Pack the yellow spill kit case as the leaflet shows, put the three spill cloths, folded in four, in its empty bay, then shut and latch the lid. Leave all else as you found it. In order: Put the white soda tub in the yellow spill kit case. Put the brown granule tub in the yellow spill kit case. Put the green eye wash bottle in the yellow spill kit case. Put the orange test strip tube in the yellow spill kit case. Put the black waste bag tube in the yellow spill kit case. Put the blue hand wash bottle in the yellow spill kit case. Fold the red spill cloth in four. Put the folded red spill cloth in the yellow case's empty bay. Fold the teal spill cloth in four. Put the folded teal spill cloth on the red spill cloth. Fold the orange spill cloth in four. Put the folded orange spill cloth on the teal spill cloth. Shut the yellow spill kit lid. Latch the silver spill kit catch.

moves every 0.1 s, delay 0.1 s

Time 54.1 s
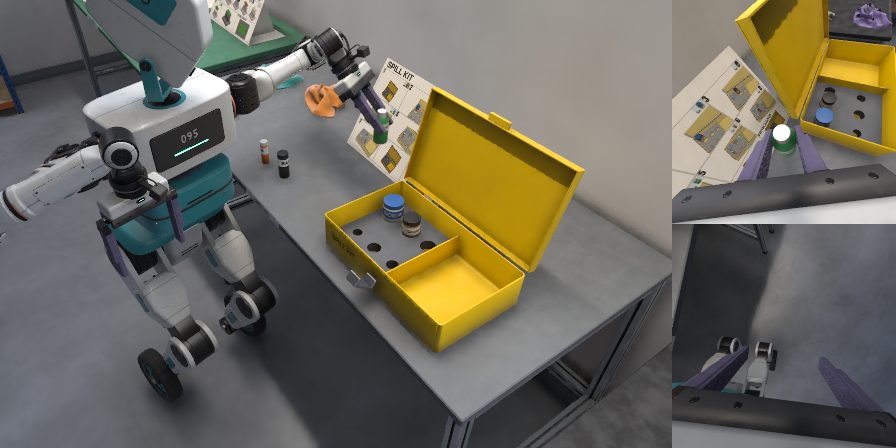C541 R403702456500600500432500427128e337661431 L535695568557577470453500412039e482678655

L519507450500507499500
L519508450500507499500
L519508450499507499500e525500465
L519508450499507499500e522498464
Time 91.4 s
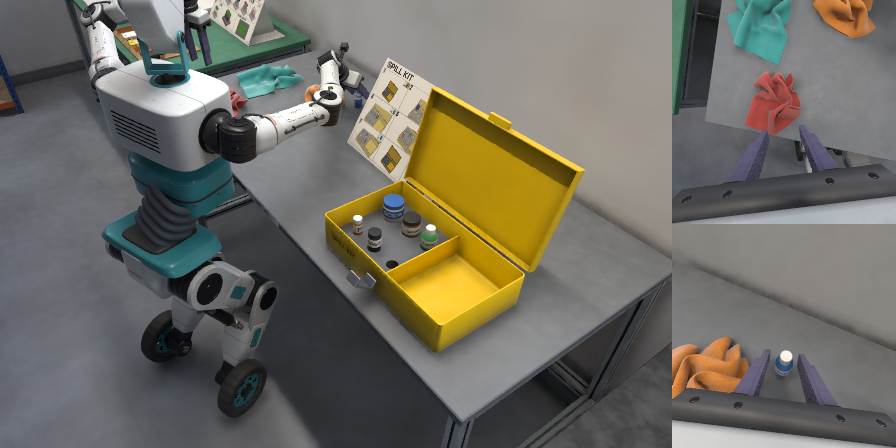C541 R523738704542571557581500441050e493689590 L389695679505600507581500442056e317657673

hold
R500500500
hold
R500500500500500500493
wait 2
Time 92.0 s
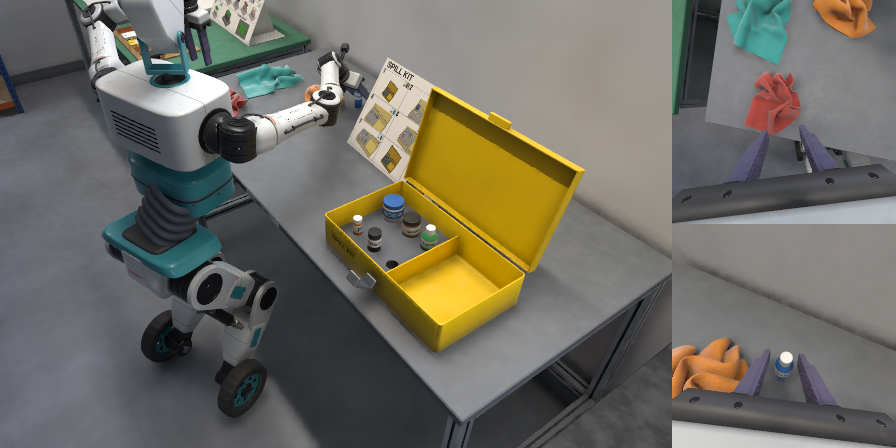C541 R523738704542571557581500441050e492690591 L389695679505600507581500442056e317657673

R500500500
R500500500500500500493
hold
R500500500500500500493
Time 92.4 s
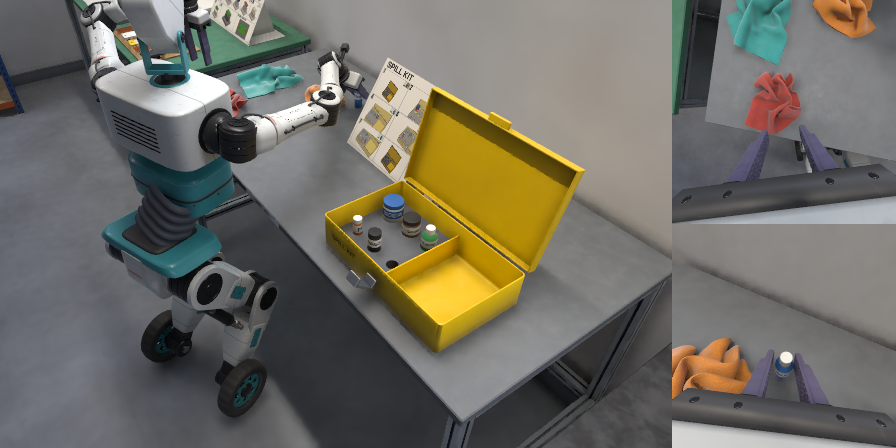C541 R523738704542571557581500441037e492690591 L389695679505600507581500442056e317657673

hold
R500500500500500500493
hold
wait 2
R498489497500500500493
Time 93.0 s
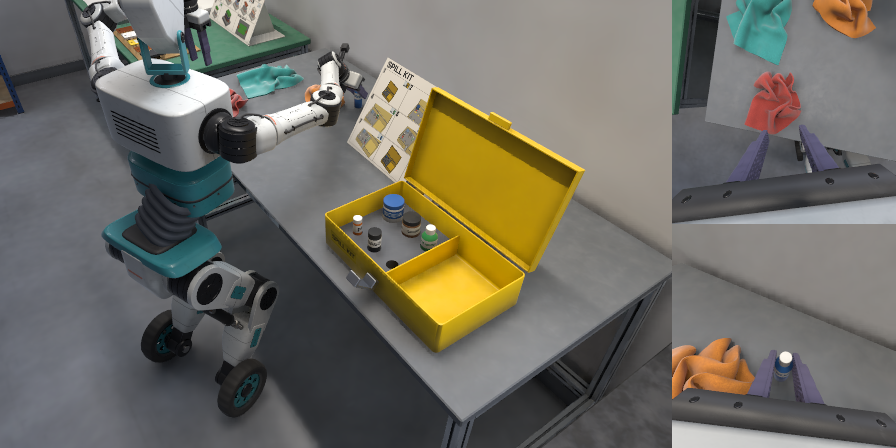C541 R523738704542571557581500441028e492690591 L389695679505600507581500442056e317657673

R495477493500500500504
R491464488
R488459484
R484463475500501500500e517489483
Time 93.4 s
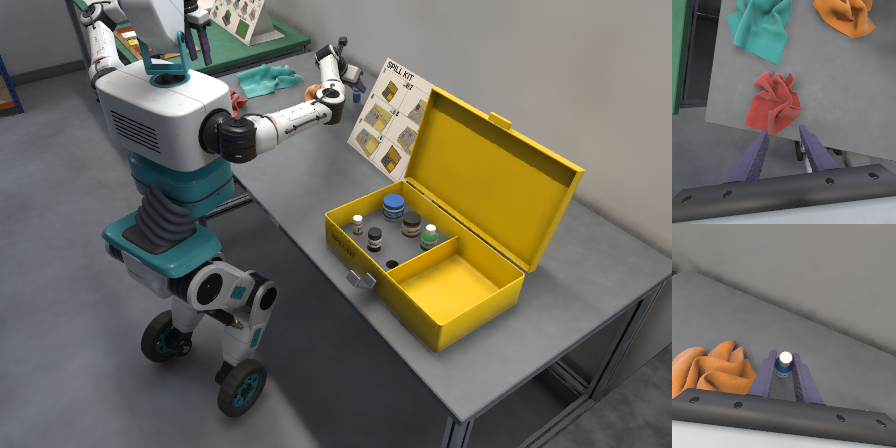C541 R521729701542570557581500441028e496686588 L389695679505600507581500442056e317657673

R481472466499502500500
R480480460499503500500
R478485457499504501500
R478488456499504501500
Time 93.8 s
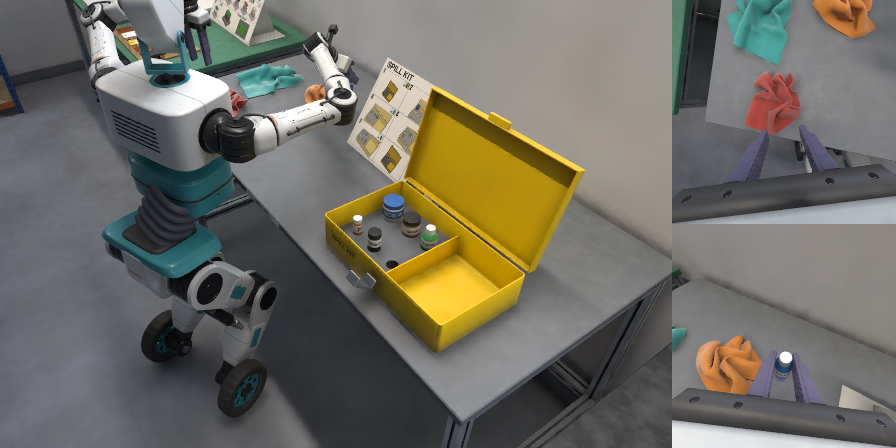C541 R513716688544570556579500439028e504682578 L389695679505600507581500442056e317657673

R479488456499504500500
R482489455499504500500
R488490453499504501500
R497491451499506501500
